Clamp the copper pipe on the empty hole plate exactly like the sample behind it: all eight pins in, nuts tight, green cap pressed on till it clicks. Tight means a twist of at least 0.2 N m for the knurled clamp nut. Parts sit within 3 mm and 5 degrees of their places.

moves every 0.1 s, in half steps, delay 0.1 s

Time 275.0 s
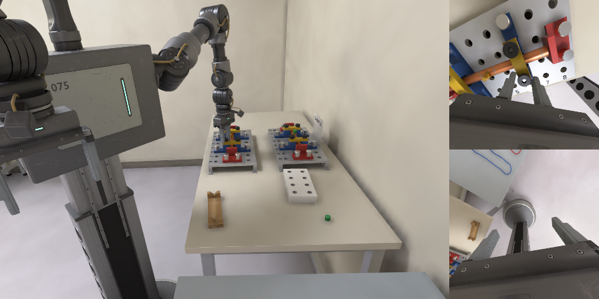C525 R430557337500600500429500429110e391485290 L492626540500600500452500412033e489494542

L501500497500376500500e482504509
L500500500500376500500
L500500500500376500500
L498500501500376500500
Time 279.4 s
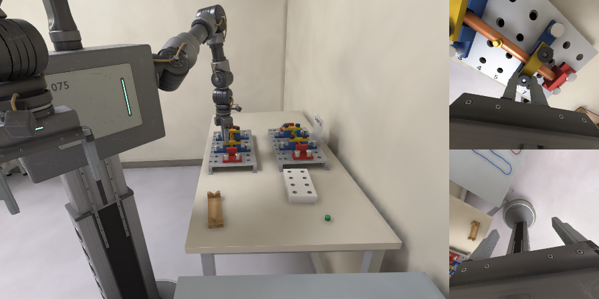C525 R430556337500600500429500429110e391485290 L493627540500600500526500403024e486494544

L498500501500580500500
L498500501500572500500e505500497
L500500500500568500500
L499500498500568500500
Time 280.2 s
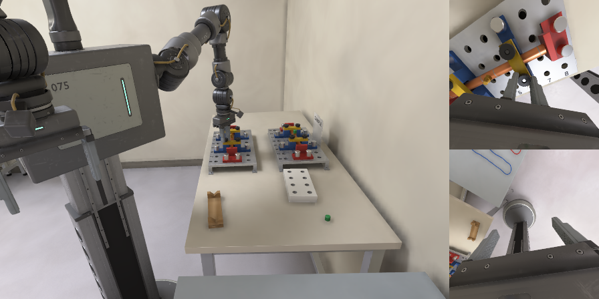C525 R430556337500600500429500429110e391485290 L493627540500600500430500429024e490494542

L500498500500568500500
L500498500500568500500
L499498498500570500500
L499498498500566500500e503500498
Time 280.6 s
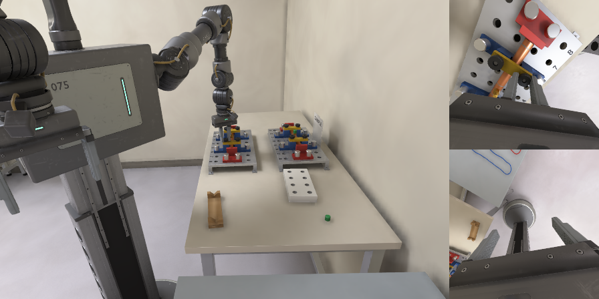C525 R430556337500600500429500429110e391484290 L493627540500600500405500470024e492494541

L499498498500552500500
L500500500500480500500
hold
hold
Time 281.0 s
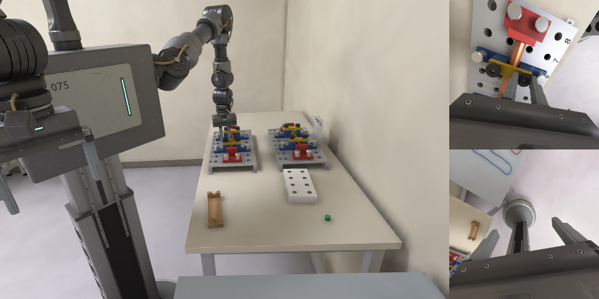C525 R430556337500600500429500429110e391484290 L493627540500600500402500481025e493494541

hold
hold
L500498500500516500500
L500498500500534500500
L500498500500544500500
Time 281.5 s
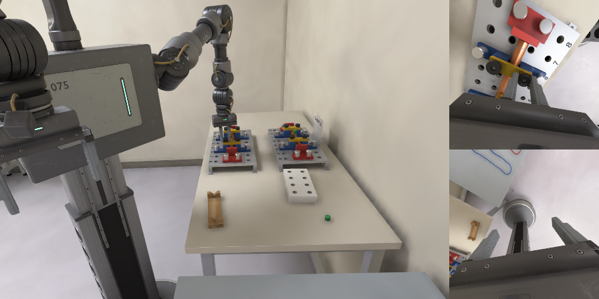C525 R430557337500600500429500429110e391485290 L493627540500600500402500482024e493494541

L500498500500544500500
L500498500500530500500
hold
hold
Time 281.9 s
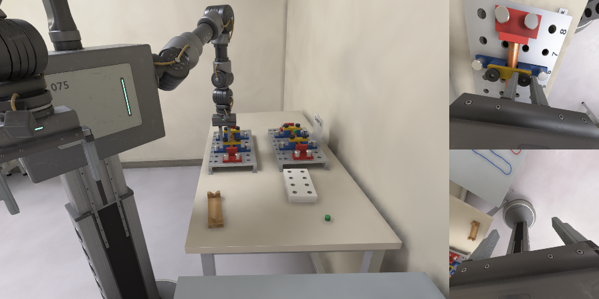C525 R430557337500600500429500429110e391485290 L493627540500600500400500508025e494494540

L500498500500502500515
L500498500500502500509
hold
hold
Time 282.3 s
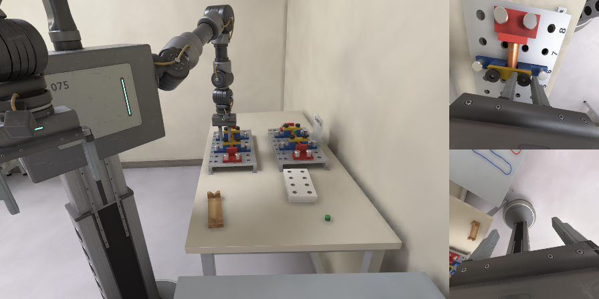C525 R430556337500600500429500429110e391484290 L493627540500600500400500509029e494494540

L499496498
L499482498
L502468496500498500497
L515464476500492500500
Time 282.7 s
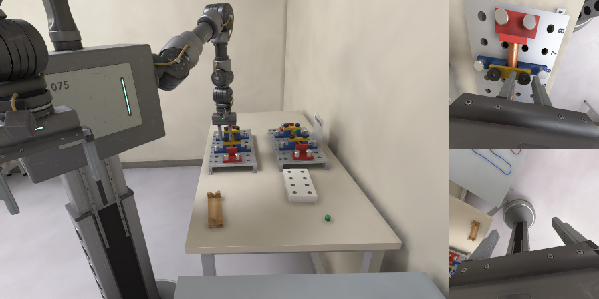C525 R430556337500600500429500429110e391485290 L493624540500600500400500510031e493492540

L535470451500486500500
L554486421500478500500
L570500403500472500500
L579510390500466500500
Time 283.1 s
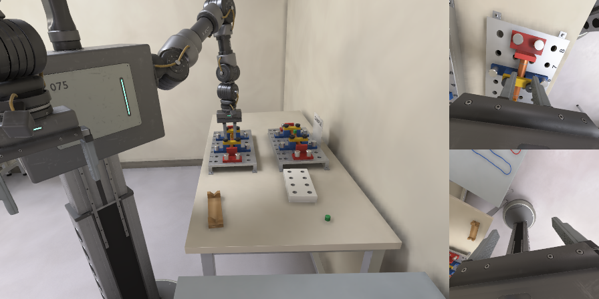C525 R430556337500600500429500429110e391484290 L499619531500600500400500500031e495487536

L579512390500460500500
L579516390500452500500
L579516388499446498500e558566486
L579518388499440498500e556580490
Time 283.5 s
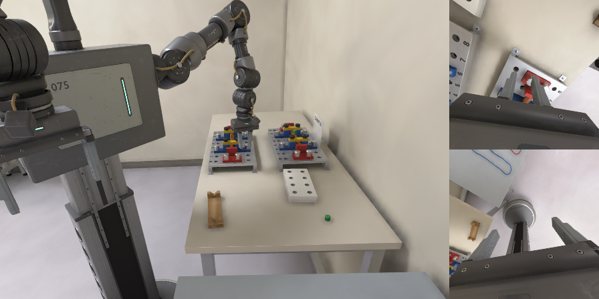C525 R430557337500600500429500429110e391484290 L517622506499600500405500468031e508494531

L579518388500436500500
L580520392500432500500
L579522390502428499500
L579522390502428499500
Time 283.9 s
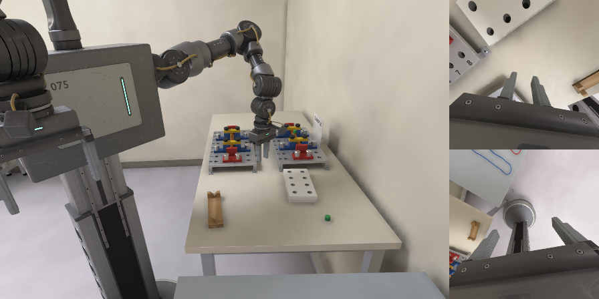C525 R430557337500600500429500429110e391484290 L533626483499600500429499430031e519512528

L578522389502428499500
L577522392502432499500e547640426
L578524389502434499500e553606403
L581524387502442499500e556570386
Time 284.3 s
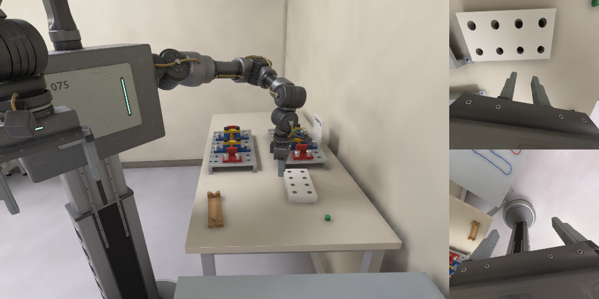C525 R430556337500600500429500429110e391484290 L546630464499600500466500406031e529542518

L580524389502448499500e553540384
L577528392502454499500e549518379
L576530394501460497500e546502374
L574532401501466497500e539494374
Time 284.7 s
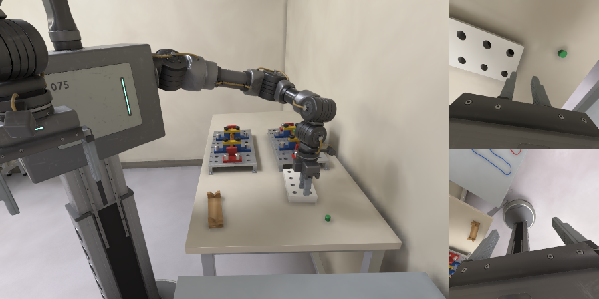C525 R430557337500600500429500429110e391484290 L564636438498600500507500400031e540552494

L565532414501474497500e526492384
L552532437501482497500e516494408
L533528464502488496500
L517518486
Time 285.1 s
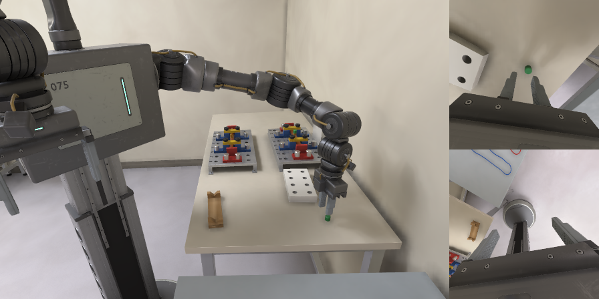C525 R430557337500600500429500429110e391484290 L576642422498600500524501403031e546551470

hold
L502502503499500498500
hold
hold
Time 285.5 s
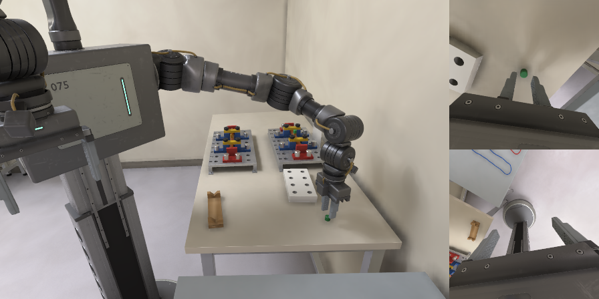C525 R430556337500600500429500429110e391484290 L577644421500600500526501403031e546552466

L501512502
L502524503499500498500
L501530502
L500528500
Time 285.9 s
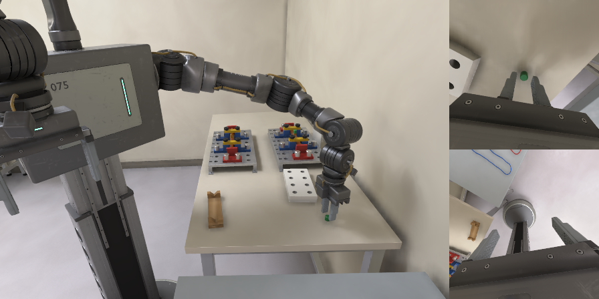C525 R430557337500600500429500429110e391484290 L577647421500600500526500404031e545554466

L500518500
hold
hold
L498500501500498500469
hold
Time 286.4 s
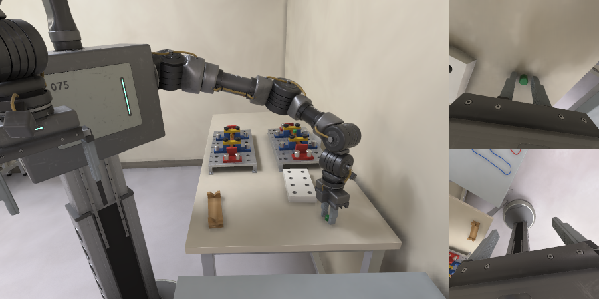C525 R430557337500600500429500429110e391484290 L577650421500600500526500403031e545556465

L500500500500500500500
hold
hold
hold
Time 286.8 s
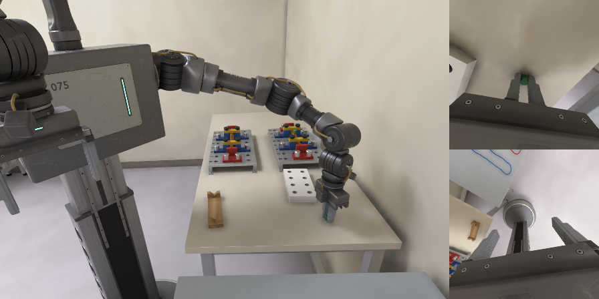C525 R430557337500600500429500429110e391484290 L577650421500600500527500404016e545556465

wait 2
L497480507500498500500
L489460517500494500500
L475442543500490500500
L460434570500486500500e498452595
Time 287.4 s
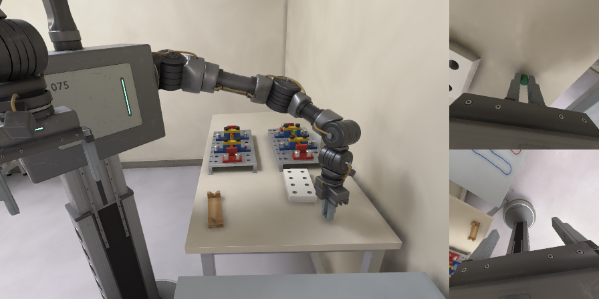C525 R430557337500600500429500429110e391484290 L577647422500600500528500404016e545554469

L447436597498482501500e487448619
L436444614499480503500e474452627
L431456620499476503500e461460629
L431464620501472502500e452458623
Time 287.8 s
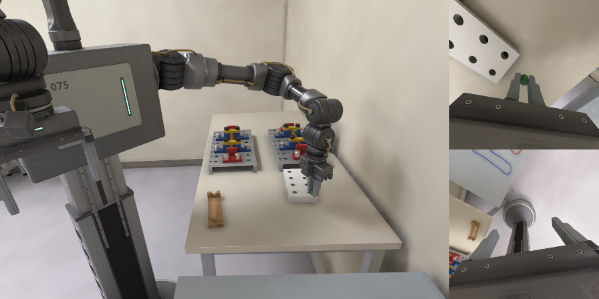C525 R430556337500600500429500429110e391484290 L567634440501600500539499408016e543544491

L430470623501468502500
L430472623499464503500
L430476623499462503500
L429478624501460502500
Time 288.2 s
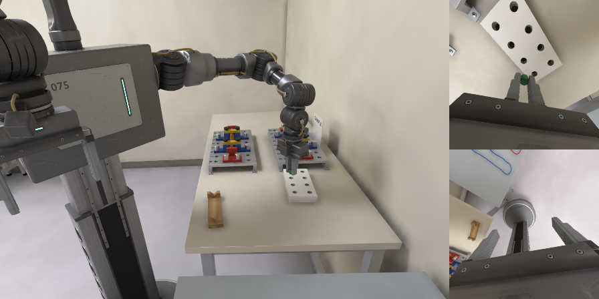C525 R430557337500600500429500429110e391485290 L553628465501600500558499419016e531535516

L430480623501458502500
L430480626500456500500
L430480623498458501500
L429482624498458501500e390436566
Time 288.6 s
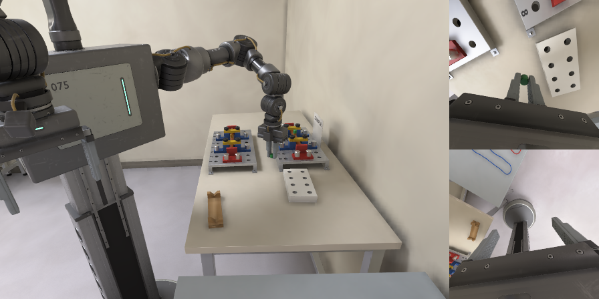C525 R430557337500600500429500429110e391485290 L539623490501600500579500439016e513522535

L429484624500460500500e388444555
L430484623500464500500e388448545
L431484625501468502500e389452535
L432486622500470500500e391460527
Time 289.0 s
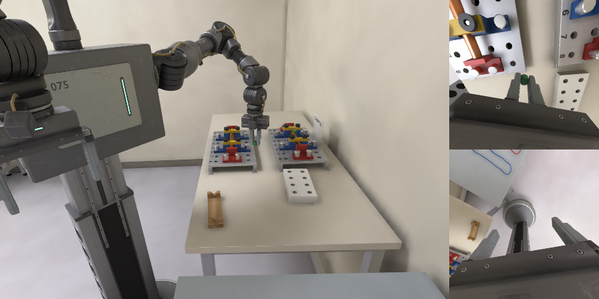C525 R430557337500600500429500429110e391484290 L525620515500600500593500464016e491510547

L429490624500472500500e393468520
L430490623500476500500e402474515
L436496617500480500500e420486510
L441502606501484502500e435494507
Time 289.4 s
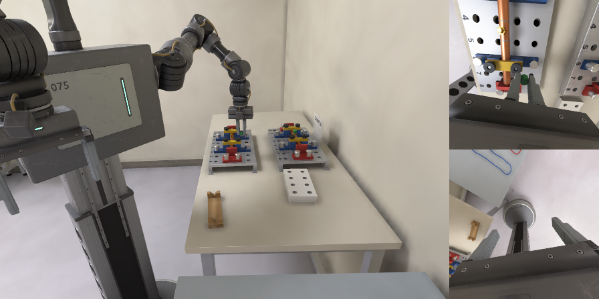C525 R430556337500600500429500429110e391484290 L511618540500600500599500483016e469503551

L456510579503488501500e460504505
L471514550503492501500
L487510523
L496504508
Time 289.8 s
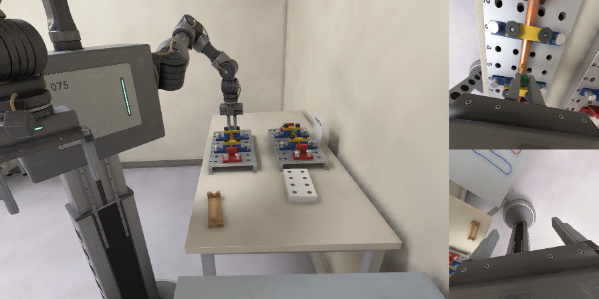C525 R430556337500600500429500429110e391485290 L501619558500600500600500492016e460503552

L498500501500500500500
hold
hold
L500502500
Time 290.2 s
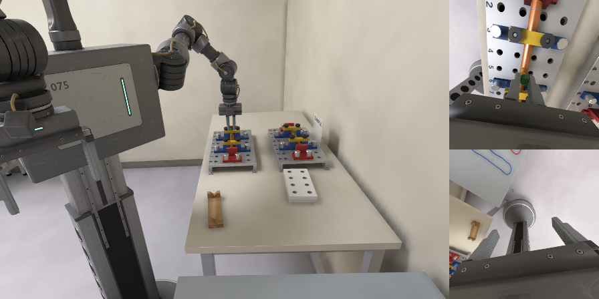C525 R430557337500600500429500429110e391484290 L500620559500600500600500492016e459503553

L498506501
L496510501
L497510499
L497510499
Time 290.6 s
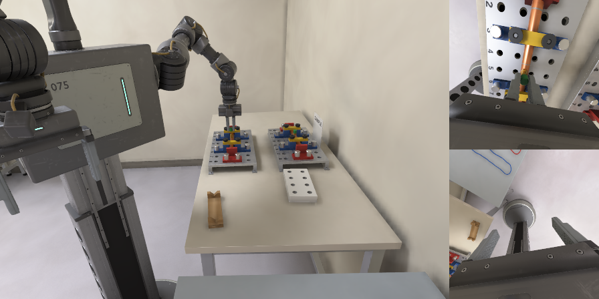C525 R430557337500600500429500429110e391484290 L500621559500600500600500492016e459504553

L500512500
L500512500
L502512499
L500512500
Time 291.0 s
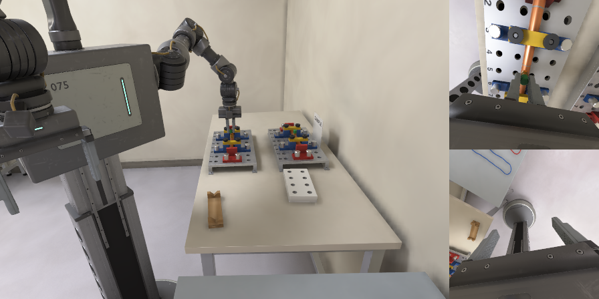C525 R430556337500600500429500429110e391484290 L500624559500600500600500492016e460506553

L500512500
L503508501
L504506499
L504506499
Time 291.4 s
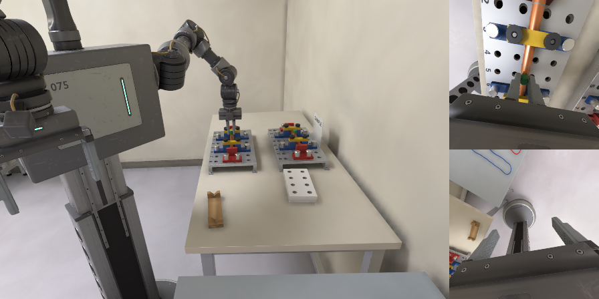C525 R430557337500600500429500429110e391484290 L500626559500600500600500492016e460508554

L503508501
L501510502
L500512500
L500512500
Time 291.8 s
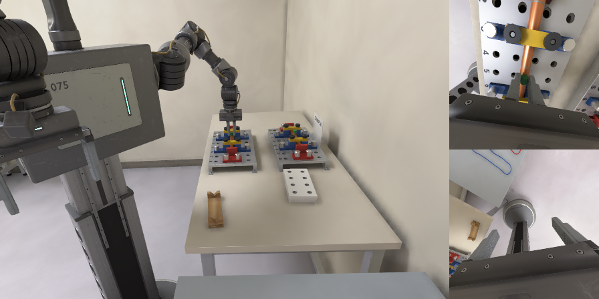C525 R430557337500600500429500429110e391484290 L500627559500600500600500492016e461509554

L500512500
hold
hold
L501504502
L500500500
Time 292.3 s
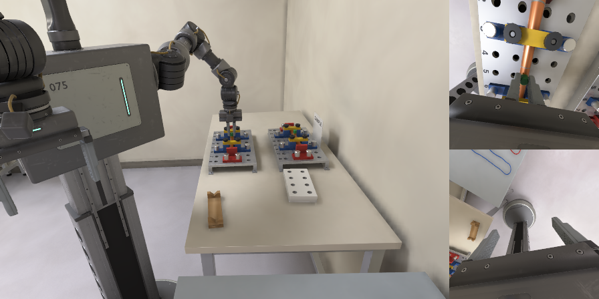C525 R430557337500600500429500429110e391484290 L500628559500600501600500493016e461510554

L500498500
hold
hold
L500498500500500500515
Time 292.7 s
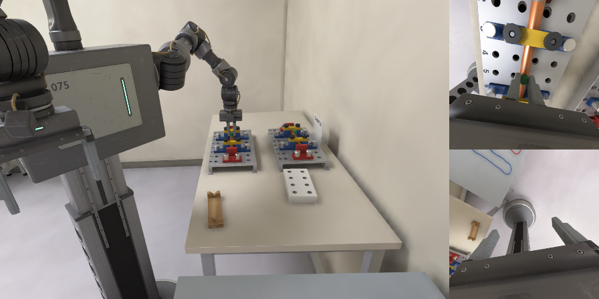C525 R430556337500600500429500429110e391484290 L501628559500600500600500492016e461509554

L500498500500500500509
hold
hold
hold
